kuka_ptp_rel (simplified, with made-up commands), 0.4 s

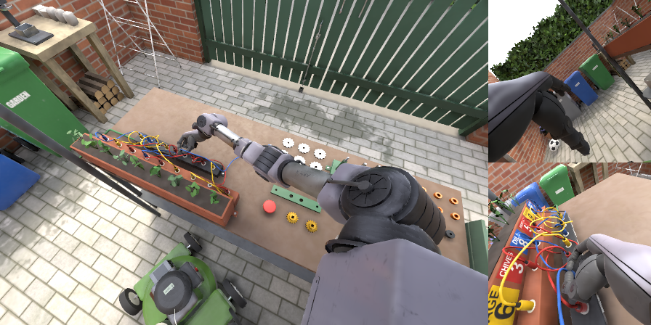R joints 35 22 52 63 -59 20, 655 -345 58, 11 83 -54, 89 -32 -31, 0, tips 17 37 107, 21 53 110, 5 44 66, -12 41 59, -27 39 54. L joints -30 24 129 1 -27 14, 418 321 138, 55 1 -83, -82 16 -54, 96, tips 15 12 123, 26 -105 124, 5 -106 125, -16 -106 122, -40 -102 103. Torso joints 526. Base. Head -63 60. Camera 191 -59 783, 23 -44 -87, -89 -45 0

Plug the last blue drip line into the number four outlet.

R: PTP_REL {A1 0.51, A2 0.37, A3 1.26, A4 -0.60, A5 -1.06, A6 1.51}
R: SET_thumb({thumb_x 0.0, thumb_y 1.9, thumb_z -1.2})
R: SET_index({index_x -1.0, index_y -1.6, index_z -0.8})
R: SET_middle({middle_x 0.0, middle_y 1.0, middle_z -1.1})
R: SET_ring({ring_x 0.1, ring_y 1.0, ring_z -1.1})
R: SET_little({little_x 0.2, little_y 1.1, little_z -1.1})
L: PTP_REL {A1 0.45, A2 -0.33, A3 -0.02, A4 0.44, A5 -0.30, A6 -0.65}
